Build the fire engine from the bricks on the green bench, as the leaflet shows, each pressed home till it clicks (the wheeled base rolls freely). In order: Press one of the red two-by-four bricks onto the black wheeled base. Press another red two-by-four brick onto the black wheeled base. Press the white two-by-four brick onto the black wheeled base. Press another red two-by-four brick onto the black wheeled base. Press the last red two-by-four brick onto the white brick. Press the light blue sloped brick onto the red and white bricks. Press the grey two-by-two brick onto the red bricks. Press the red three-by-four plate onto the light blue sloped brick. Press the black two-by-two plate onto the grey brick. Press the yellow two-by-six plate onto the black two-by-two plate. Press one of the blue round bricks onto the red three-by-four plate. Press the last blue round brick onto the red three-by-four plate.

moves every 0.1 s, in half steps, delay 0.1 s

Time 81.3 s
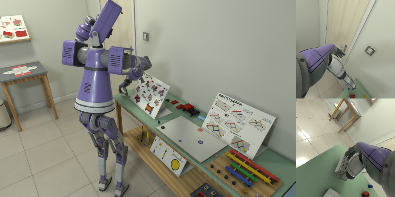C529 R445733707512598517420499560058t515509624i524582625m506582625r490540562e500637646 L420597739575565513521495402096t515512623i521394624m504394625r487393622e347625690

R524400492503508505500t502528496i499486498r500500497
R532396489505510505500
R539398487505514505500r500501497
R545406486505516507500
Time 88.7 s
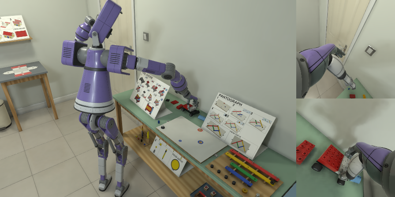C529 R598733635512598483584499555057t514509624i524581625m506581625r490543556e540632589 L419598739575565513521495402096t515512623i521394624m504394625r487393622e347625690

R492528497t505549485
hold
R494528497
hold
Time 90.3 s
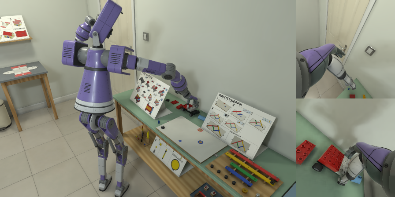C529 R598733635512598482584500555077t514500623i523592625m505592625r490541560e541632589 L420597739575565513521495402096t515512623i521394624m504394625r487393622e347625690

Rt501502501m501499500r500499505
hold
Ri501500500r500500502
hold
R500498500t500499500i500502500m500502500
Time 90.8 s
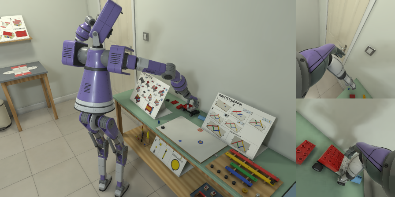C529 R598733635512598482584500555075t515502624i524591625m506591625r490540566e541632589 L420597739575565513521495402096t515512623i521394624m504394625r487393622e347625690

R500486500i500502500
R500468500e508472489
R493450505502504502500
R486436508505508507500
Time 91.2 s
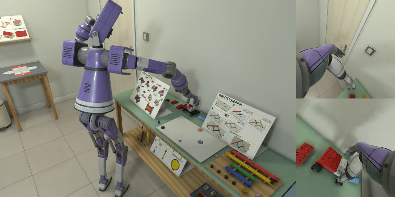C529 R598726635511598483584500554077t515501624i524593625m506593625r490540566e542626586 L420597739575565513521495402096t515512623i521394624m504394625r487393622e347625690

R473432518508518512500
R459426525512528514500
R447428527512532510500
R439432524514532502500
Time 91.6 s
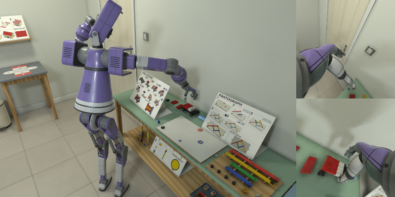C529 R589711640501599490592503538078t515501624i524593625m506593625r490540566e543618578 L420597739575565513521495402096t515512623i521394624m504394625r487393622e347625690

R438444520513530494500
R442458516514524490500
R453472514512518490500
R468484509509512493500
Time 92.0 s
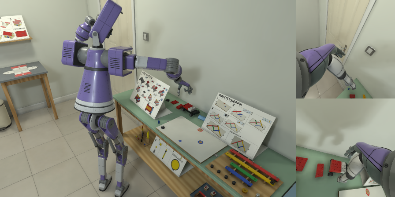C529 R578701644507600500598494521078t515501624i524593625m506593625r490540566e543616574 L420597739575565513521495402096t515512623i521394624m504394625r487393622e347625690

R483494505505506497500
hold
hold
hold
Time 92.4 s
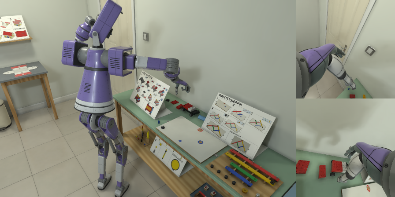C529 R576700645508600501598492518078t515501624i524593625m506593625r490540566e543616574 L420597739575565513521495402096t515512623i521394624m504394625r487393622e347625690

B501501501
B502504502
B504508503
B507513504
B510517505
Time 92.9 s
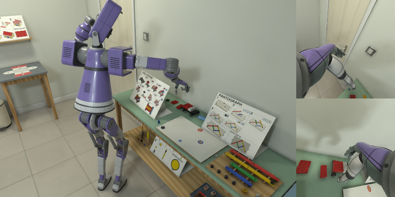C529 R574700648508600502598492519078t515501624i524593625m506593625r490540566e541616578 L417597741575565514522495403096t515512623i521394624m504394625r487393622e344625692

B512521507
B514524508
B516528509
B517531510
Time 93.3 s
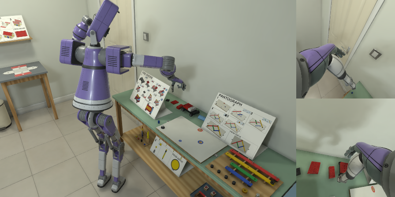C529 R566700660508600502597492521078t515501624i524593625m506593625r490540566e535616590 L408597750574565515524495403096t515512623i521394624m504394625r487393622e335625700

B518533512
B519535513
B520536512
B521538512
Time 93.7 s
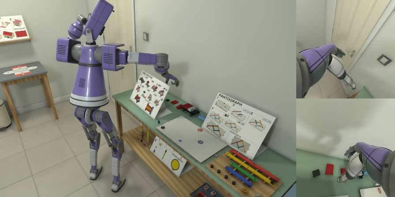C529 R553700678508600502597492524078t515501624i524593625m506593625r490540566e524616607 L392597763574565518528495404096t515512623i521394624m504394625r487393622e320625710

B522539513
B521538513
B521538513
R501500498 B521537513
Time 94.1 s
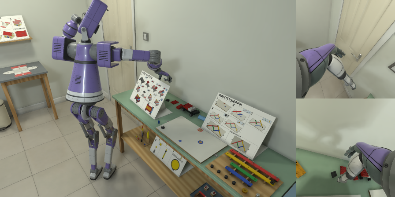C529 R538700698508600502596492528078t515501624i524593625m506593625r490540566e512616626 L374597776573565520531495405096t515512623i521394624m504394625r487393622e304625721

B520536512
B519535512
B517531511
B515528510
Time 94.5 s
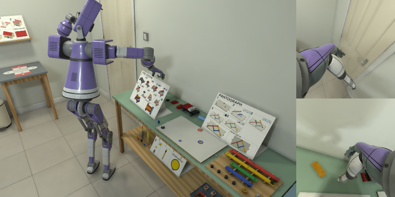C529 R523700716508600502595492531078t515501624i524593625m506593625r490540566e500616643 L356598789572565523535495406096t515512623i521394624m504394625r487393622e289625730

B514524508
B512521507
B510518506
B508514505
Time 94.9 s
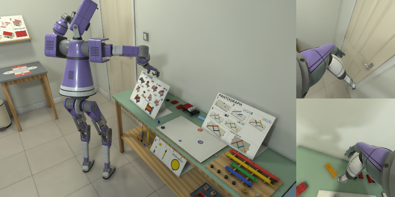C529 R514700728508600503594492534078t515501624i524593625m506593625r490540566e493616653 L344597796572565525537495407096t515512623i521394624m504394625r487393622e280625736

B505510503
B503505502
hold
hold
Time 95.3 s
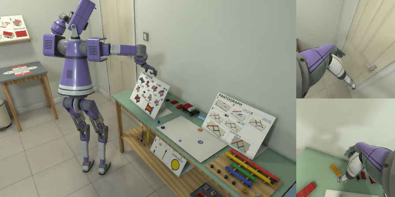C529 R510700732508600503593492535078t515501624i524593625m506593625r490540566e490616657 L340597799572565525538495408096t515512623i521394624m504394625r487393622e277625737

hold
hold
hold
R490500509500506506500
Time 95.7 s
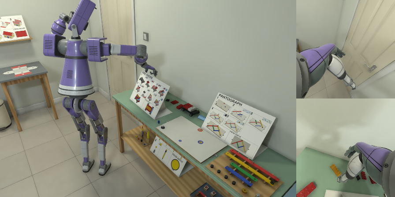C529 R510700732508600503593492535078t515501624i524593625m506593625r490540566e490616656 L340597798571565525538495408096t515512623i521394624m504394625r487393622e277625737

R479500518499512515500
R465508528499522521500
R453522530497532520500
R444548525498540512500
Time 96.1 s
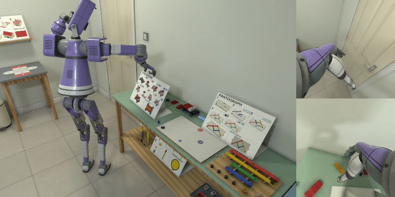C529 R504702736497600502597503523078t515501624i524593625m506593625r490540566e489618665 L340597798571565526538495408096t515512623i521394624m504394625r487393622e277625737

R438570514501542504500
R436584500511534498500
R439586493520522490500
R451584489523508489500
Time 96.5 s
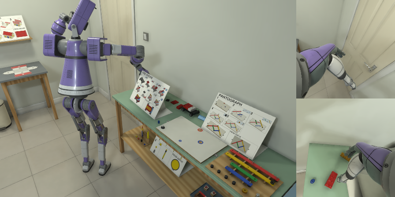C529 R491717738496600508600505496078t515501624i524593625m506593625r490540566e484627676 L340597799571565525538495408096t515512623i521394624m504394625r487393622e277625737

R467574490520500492500
R483556494514498497500e488528510
R492542497
R500522500
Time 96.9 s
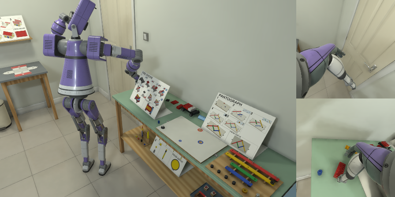C529 R485731737501598520600500495078t515501624i524593625m506593625r490540566e481634679 L340597798571565525538495408096t515512623i521394624m504394625r487393622e277625737

hold
R501500498
hold
hold
R500500500
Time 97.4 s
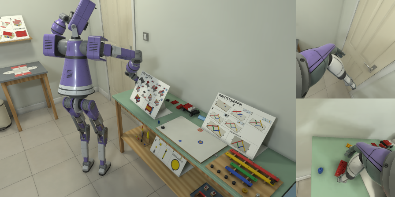C529 R485733737501598520600500496078t515501624i524593625m506593625r490540566e481635679 L340597798571565525538495408096t515512623i521394624m504394625r487393622e277625737

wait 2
R500512500
R498524499500498500500
R499530497
R500526500t500503500i500497500m500497500
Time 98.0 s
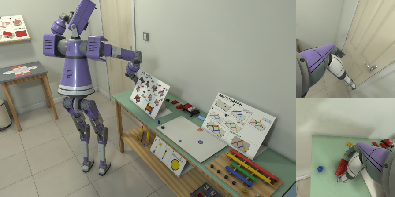C529 R485737737501598520600500496078t515501624i524593625m506593625r490540566e480637680 L340597798571565525538495408096t515512623i521394624m504394625r487393622e277625737

R500522500t500505500i500495500m500495500
R500518500i500495500m500495500
R500510500t500505500i500495500m500495500
Rt500505500i500495500m500495500
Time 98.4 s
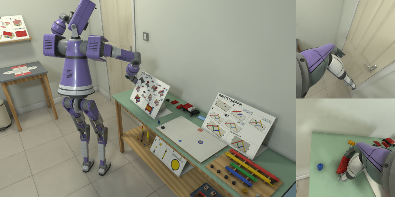C529 R485741737501598520600500496067t515506624i524587625m506588625r490540566e478639681 L340597798571565525538495408096t515512623i521394624m504394625r487393622e277625737

Ri500495500m500495500
Rt500504500i500495500m500495500
Rt500501500i500499500m500500501
Rt501511500i500496500m500496500r500500499
Rt501522498i499491500m500492499r500500497
Rt502528496i499487499m500488497
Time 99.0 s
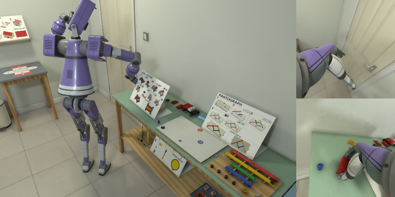C529 R485741737501598520600500496060t515509625i524584625m506584626r490540565e478639681 L340597798571565525538495408096t515512623i521394624m504394625r487393622e277625737

Rt501526496m500487497r500500497
Rt502527496i499484498m499485497r500500497
Rm499486497
Ri499485498r500500497
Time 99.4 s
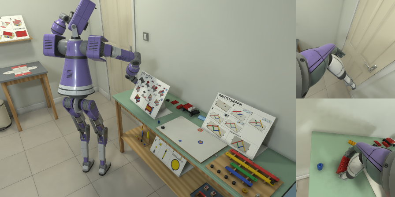C529 R485741737501598520600500496058t515510625i524583625m506583625r490540561e478639681 L340597798571565525538495408096t515512623i521394624m504394625r487393622e277625737

R498498499
R500482500r500501497
R500462500
R499438502
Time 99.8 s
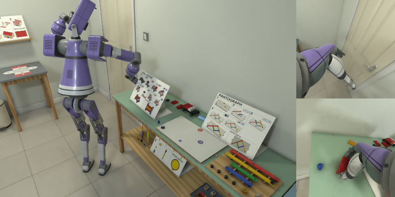C529 R485738737501598521600500496058t515510625i524583625m506583625r490541558e480637680 L340597798571565525538495408096t515512623i521394624m504394625r487393622e277625737

R501416504496502499500r500501498
R500400511492502499500
R499392515487500502500
R498390516482498502500e513444498
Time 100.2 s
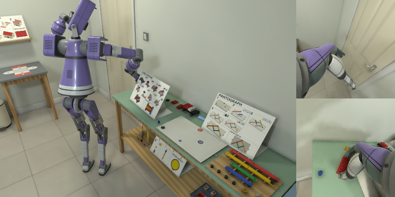C529 R485719738501599517600499496058t515510625i524583625m506583625r490542556e485627676 L340597798571565525538495408096t515512623i521394624m504394625r487393622e277625737

R500390519482494502500
R501386515485484501500
R501386509491474501500
R503392497503466497500
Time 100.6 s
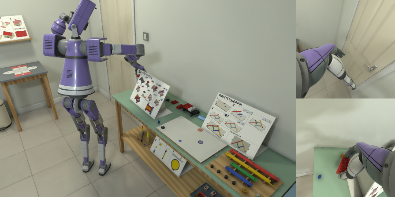C529 R485695741499600506600500504058t515510625i524583625m506583625r490542556e488616672 L340597799571565525538495408096t515512623i521394624m504394625r487393622e277625737

R506394489513458492500
R505404487520458486500
R505416487521464482500
R503436491516474485500
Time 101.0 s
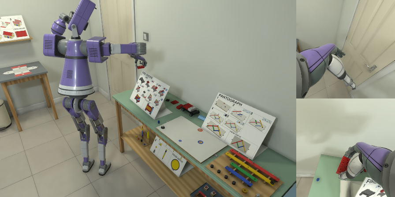C529 R486673739504598517594490532058t515510625i524583625m506583625r490542556e491612654 L340597798572565525538495407096t515512623i521394624m504394625r487393622e277625737

R503460492510482489500
R501480498506490494500
hold
hold
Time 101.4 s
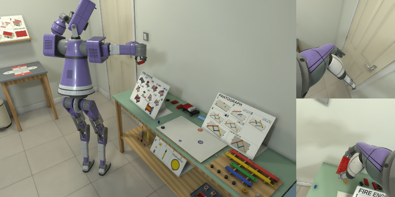C529 R486665738509597524589481542058t515510625i524583625m506583625r490542556e491611648 L340597798571565525538495408096t515512623i521394624m504394625r487393622e277625737

hold
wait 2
B499497499
B498493497
B496488495
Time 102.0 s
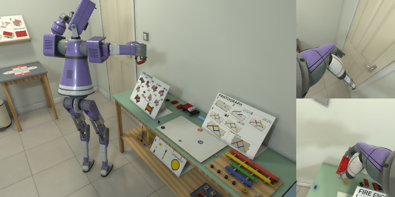C529 R487665737509597524589481541058t515510625i524583625m506583625r490542556e492611647 L341598798572565525537495407096t515512623i521394624m504394625r487393622e278625737

R505500498 B494483493
B493478490
B492474489
B491470487
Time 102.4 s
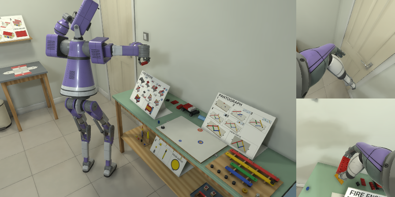C529 R498665729510597524590481539058t515510625i524583625m506583625r490542556e500611638 L353597794572565523535495406096t515512623i521394624m504394625r487393622e288625734

B490468486
B489466485
B488464484
B488463484
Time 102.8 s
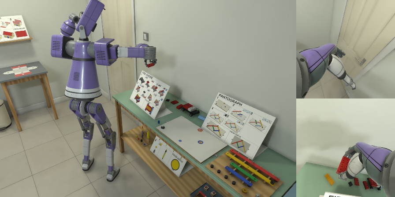C529 R514665715511597524592481535058t515510625i524583625m506583625r490542556e512611624 L373597786573565520531495405096t515512623i521394624m504394625r487393622e305625730

B488462484
B488464484
B488465484
B489466485
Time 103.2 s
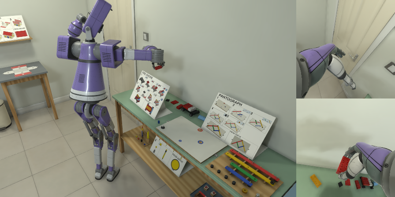C529 R531665699512597523593481531058t515510625i524583625m506583625r490542556e524611608 L393597777574565516526495404096t515512623i521394624m504394625r487393622e323625724

B490469487
Rt501528495m500487497r500501500 B491471488
B492476490
B494480491
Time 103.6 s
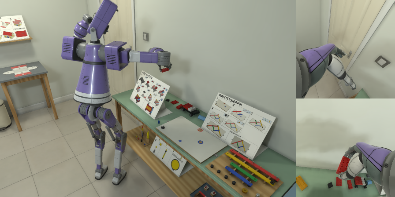C529 R544665686513597523594481527058t514510625i524583625m506583625r490543556e533611596 L409597768574565514523495403096t515512623i521394624m504394625r487393622e336625718

B495485493
B497489495
B498494498
B499497499
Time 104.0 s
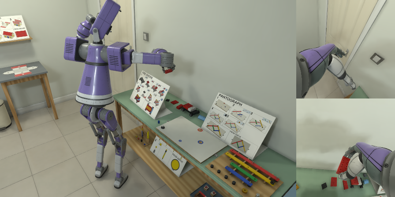C529 R549665680513597523595481526058t514510624i524583625m506583625r490543556e537611590 L415597765575565513521495402096t515512623i521394624m504394625r487393622e342625716

B500496498
B499490495
B498484492
R505502497500500500500 B498479490
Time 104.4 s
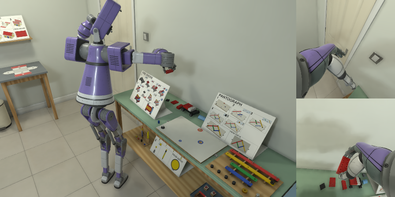C529 R552665677514597522595481524058t514510624i524583625m506583625r490543556e540611587 L419598764575565512520495402096t515512623i521394624m504394625r487393622e346625715

R503502496 B497474488
B497471486
B496468484
B496466483
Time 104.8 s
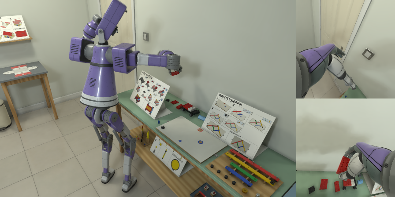C529 R565665665515597521596481521058t514510624i524583625m506583625r490543556e549611576 L436597757575565509516495401096t515512623i521394624m504394625r487393622e361625712

B496464483
Rt503528496i498486499 B496463483
B496464483
B496464482
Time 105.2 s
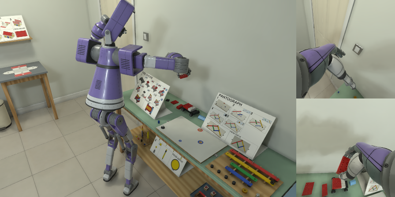C529 R581666649516597521597481516058t515510625i523583625m506583625r490543556e560611561 L457597747576565505511495401096t515512623i521394624m504394625r487393622e379625706

B496466483
B496468485
B497472487
B497475488
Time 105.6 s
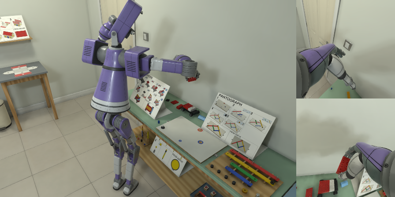C529 R594666634516597520598481511058t515510625i523583625m506583625r490543556e569611547 L475597738576565501506495400096t515512623i521394624m504394625r487393622e395625701

B498480490
B498485492
B499490495
hold
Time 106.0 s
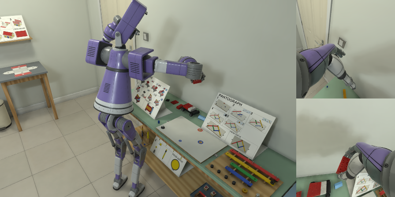C529 R600666626517597520598481509058t515510625i523583625m506583625r490543556e573611540 L484597733576565499504495400096t515512623i521394624m504394625r487393622e403625698

hold
hold
hold
hold
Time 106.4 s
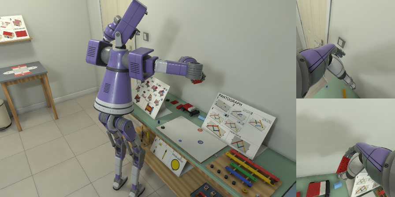C529 R600665626517597520598481509058t515510625i523583625m506583625r490543556e573611540 L483597733576565499504495400096t515512623i521394624m504394625r487393622e403625698

hold
hold
hold
R496502506496492502500
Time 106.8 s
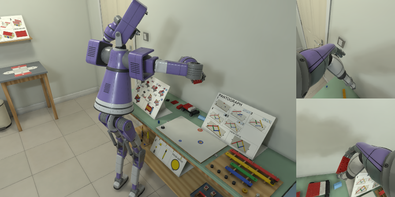C529 R600666626517597520598481509058t515510625i523583625m506583625r490543556e573611540 L484597733576565499504495400096t515512623i521394624m504394625r487393622e403625698

R492506514492482504500
R486512522490470506500
R482518526488460506500
R484526526490452506500t501528495
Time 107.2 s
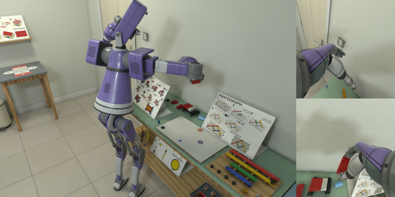C529 R597668630510598515594486530058t515510625i523583625m506583625r490543556e573611541 L484597733576565499504495400096t515512623i521394624m504394625r487393622e403625698

R488536526494446506500
R494550522498444506500
R498562518504444504500
R504572512510444500500
